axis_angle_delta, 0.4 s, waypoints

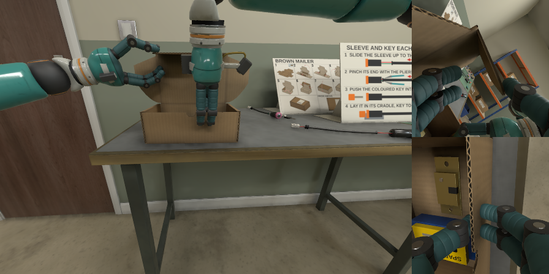R 527 -28 865, 30 1 -95, -95 -1 -30, 0, tips 0 -9 145, 12 6 146, -12 5 146. L 629 95 997, 29 -94 18, -56 -1 83, 41, tips 0 31 146, 12 -27 147, -12 -27 146. Base. Head -4 20. Camera 188 -7 943, 94 -6 -34, -7 -100 0

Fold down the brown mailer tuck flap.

right position: 0.0 0.0 0.0; rotation: -0.14 -0.78 0.60 0.3; thumb: 0.0 2.7 -1.7; index: 0.0 -2.4 -1.3; middle: 0.0 -1.7 -0.8
left position: -2.2 4.2 1.8; rotation: -0.01 1.00 0.01 28.5; gripper: 3.6; thumb: 0.0 -0.5 -0.1; index: 0.0 0.0 0.0; middle: 0.0 0.0 0.0
base: 0.0 0.0 0.0
